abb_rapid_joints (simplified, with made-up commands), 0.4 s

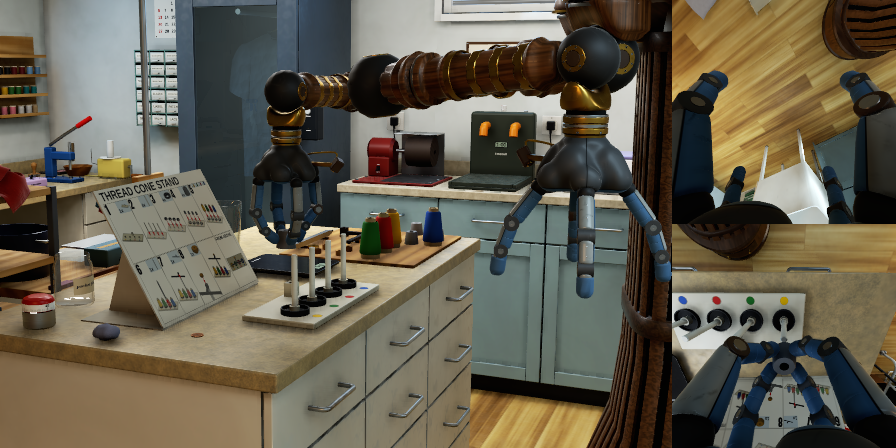R joints -10 81 -83 63 79 -92 40, 679 260 1036, 0 0 -100, 84 54 0, 28, tips 0 -23 179, 23 0 179, 0 25 178, -25 0 178. L joints 27 84 86 119 -87 -96 -56, 150 747 1098, 0 0 -100, 0 -100 0, 195, tips 0 110 179, 110 0 179, 0 -110 179, -110 0 179. Torso joints 404. Base. Camera 248 2052 1376, 18 -97 -17, -98 -18 0
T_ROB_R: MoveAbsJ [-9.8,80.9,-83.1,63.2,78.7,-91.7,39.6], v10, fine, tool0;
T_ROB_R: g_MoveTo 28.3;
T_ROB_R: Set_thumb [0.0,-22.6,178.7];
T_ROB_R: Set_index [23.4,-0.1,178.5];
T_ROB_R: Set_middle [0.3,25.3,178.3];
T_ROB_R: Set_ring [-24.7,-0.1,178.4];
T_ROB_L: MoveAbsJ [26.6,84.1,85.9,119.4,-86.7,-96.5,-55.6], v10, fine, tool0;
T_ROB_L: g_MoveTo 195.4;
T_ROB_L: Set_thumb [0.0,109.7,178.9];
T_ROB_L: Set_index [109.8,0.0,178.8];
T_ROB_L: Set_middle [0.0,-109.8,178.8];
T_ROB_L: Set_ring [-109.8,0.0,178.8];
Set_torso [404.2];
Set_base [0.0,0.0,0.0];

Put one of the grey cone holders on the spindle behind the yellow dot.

T_ROB_R: MoveAbsJ [-9.4,79.5,-83.4,66.0,77.7,-91.4,42.0], v60, fine, tool0;
T_ROB_R: g_MoveTo 13.8;
T_ROB_R: Set_thumb [0.0,-11.0,172.7];
T_ROB_R: Set_index [7.3,-0.8,170.4];
T_ROB_R: Set_middle [0.1,8.8,169.5];
T_ROB_R: Set_ring [-7.6,-0.1,169.1];
Set_base [-0.1,-0.1,0.0];
